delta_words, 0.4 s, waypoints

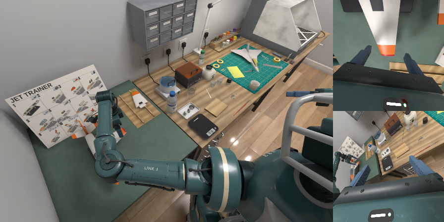R 561 473 480, -64 53 55, 76 43 48, 110. L -234 700 435, 7 99 -10, -46 12 88, 91. Base. Camera 1582, 2 78 62, 100 -2 0

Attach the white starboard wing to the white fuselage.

R right 0 L right 9 up 3 away 24 tipaway 2 cw 25 tipright 3 open 1
